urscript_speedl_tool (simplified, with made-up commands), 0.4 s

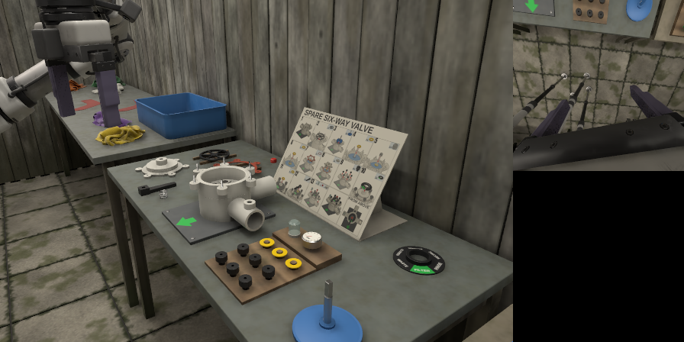R -244 116 543, 0 100 0, 79 0 -62, 110. Base. Camera 1310, -1 37 93, 100 3 0

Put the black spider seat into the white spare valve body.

speedl(in_tool([0.000, 0.000, 0.000, 0.00, 0.00, 0.00]), a=5)
rq_move(0)
set_base([0.233, 0.050, -0.160])
